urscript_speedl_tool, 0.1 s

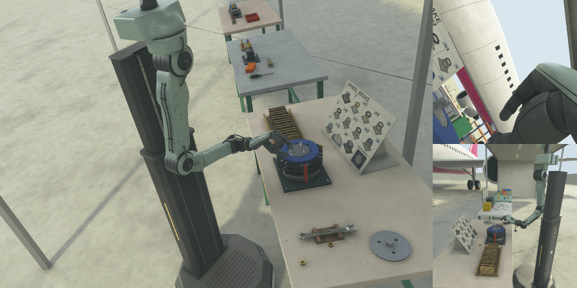R 141 957 1265, 72 45 -53, 58 -81 10, 10, tips 19 35 149, 21 77 150, 8 53 89, -13 48 80. Base. Camera 1156, -11 56 82, 98 19 0

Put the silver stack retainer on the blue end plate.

speedl(in_tool([0.000, 0.000, 0.000, 0.00, 0.00, 0.00]), a=5)
rq_move(222)
set_thumb([0.001, -0.053, 0.011])
set_index([0.000, 0.060, 0.020])
set_middle([-0.010, -0.001, 0.048])
set_ring([0.000, 0.000, 0.000])
set_base([0.000, 0.000, 0.00])
